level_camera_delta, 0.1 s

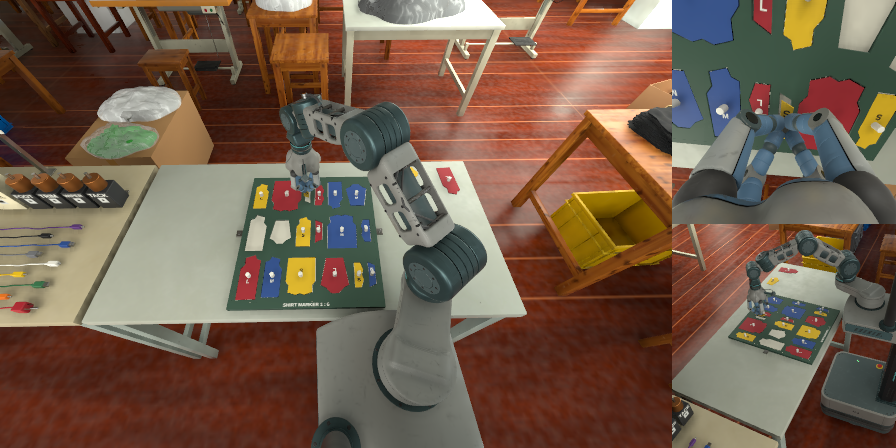R -100 660 603, -1 100 0, -80 -1 59, 5, tips 0 -11 157, 13 0 157, 0 14 157, -11 0 157. Base. Head -4 56. Camera 720, 0 83 56, 100 0 0

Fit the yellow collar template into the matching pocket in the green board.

R500506499500500500495t500519488i470501478m500470479r529501479 B500500500
